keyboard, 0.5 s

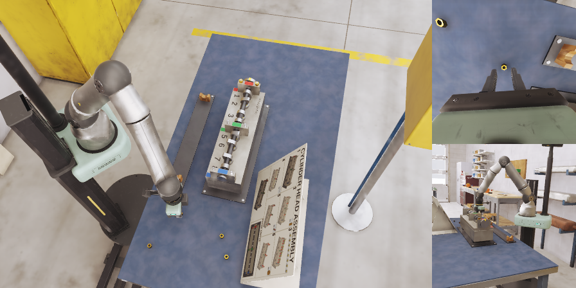R -230 1306 497, 0 100 0, 0 0 100, 31. Base. Camera 1347, -6 86 51, 100 7 0

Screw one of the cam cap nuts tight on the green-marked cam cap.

> d1 f32 e1
